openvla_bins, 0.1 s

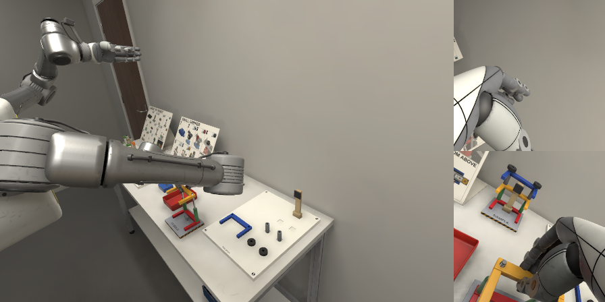R -173 152 963, 9 88 47, 83 -32 45, 12, tips 16 34 135, 23 61 135, 9 63 135, -11 47 61. L -354 -380 874, 99 -3 10, 11 30 -95, 104, tips 9 10 133, 25 -112 135, 6 -113 135, -11 -113 131. Base. Camera 684, -9 -90 -42

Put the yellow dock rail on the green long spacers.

128 130 129 128 128 128 1 128 128 128 128 128 128 128 128 128 128 128 128 128 128 128 128 128 128 255 128 128 128 128 128 128 128 128 128 128 128 128 128 128 128
